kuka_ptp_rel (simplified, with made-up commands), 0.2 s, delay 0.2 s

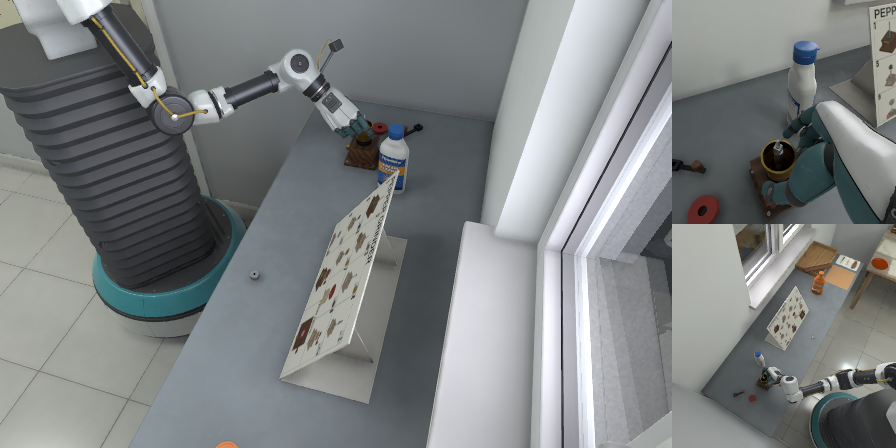R joints 12 15 85 -27 -68 111, 525 -441 106, 58 -3 -81, -6 -100 0, 40, tips 15 8 124, 15 84 125, 7 43 72, -10 40 62, -22 40 57. Torso joints 337. Base. Camera -45 -1269 873, 33 57 -75, 85 -52 -2

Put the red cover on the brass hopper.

PTP_REL {A1 -1.35, A2 0.77, A3 3.95, A4 1.14, A5 -2.51, A6 -0.96}
GRIP(39.5)
SET_ring({ring_x 0.0, ring_y -0.1, ring_z 1.1})
